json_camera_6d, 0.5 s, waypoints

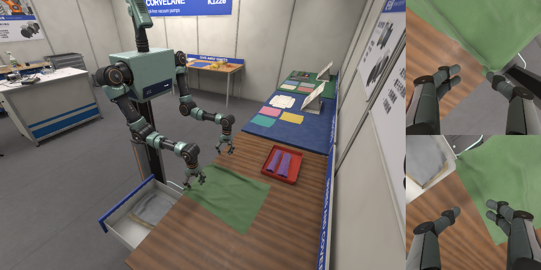R -43 270 995, 6 80 59, 88 -33 35, 46, tips 0 -32 146, 12 31 146, -12 31 146. L 146 117 1225, -3 87 50, -99 4 -13, 46, tips 0 32 145, 12 -31 147, -12 -31 146. Base. Camera 1716, -2 -84 -55
{"right": {"position": [-0.043, 0.270, 0.995], "rotation": [-0.475, -0.496, 0.727, 0.878, -0.328, 0.350], "gripper": 0.046, "thumb": [0.000, -0.032, 0.146], "index": [0.012, 0.031, 0.146], "middle": [-0.012, 0.031, 0.146]}, "left": {"position": [0.146, 0.117, 1.225], "rotation": [0.129, 0.496, -0.859, -0.991, 0.039, -0.126], "gripper": 0.046, "thumb": [0.000, 0.032, 0.145], "index": [0.012, -0.031, 0.147], "middle": [-0.012, -0.031, 0.146]}, "base": [0.000, 0.000, 0.000]}

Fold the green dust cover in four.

{"right": {"position": [-0.007, 0.276, 0.963], "rotation": [0.116, -0.561, 0.820, 0.992, 0.031, -0.120], "gripper": 0.047, "thumb": [0.000, -0.033, 0.146], "index": [0.012, 0.031, 0.146], "middle": [-0.012, 0.031, 0.146]}, "left": {"position": [0.188, 0.119, 1.199], "rotation": [-0.277, 0.509, -0.815, -0.961, -0.154, 0.231], "gripper": 0.047, "thumb": [0.000, 0.032, 0.145], "index": [0.012, -0.032, 0.147], "middle": [-0.012, -0.031, 0.146]}, "base": [0.000, 0.000, 0.000]}
